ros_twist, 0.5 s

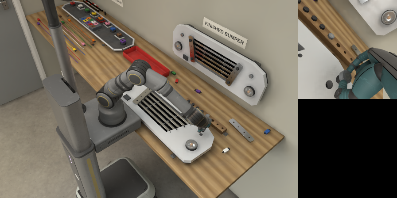R 374 -359 90, 0 0 -100, 100 1 0, 10, tips 15 24 90, 15 54 91, 5 38 53. Base. Camera -377 -865 1162, 44 56 -70, 78 -62 0

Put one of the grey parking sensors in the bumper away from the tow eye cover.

twist: {linear: {x: -0.001, y: 0.001, z: -0.007}, angular: {x: 0.00, y: 0.00, z: 0.00}}
gripper: {position: 0.000}
thumb: {thumb_x: 0.000, thumb_y: 0.000, thumb_z: 0.000}
index: {index_x: 0.000, index_y: -0.001, index_z: -0.002}
middle: {middle_x: 0.000, middle_y: 0.000, middle_z: 0.000}
cmd_vel: {linear: {x: 0.000, y: 0.000}, angular: {z: 0.000}}
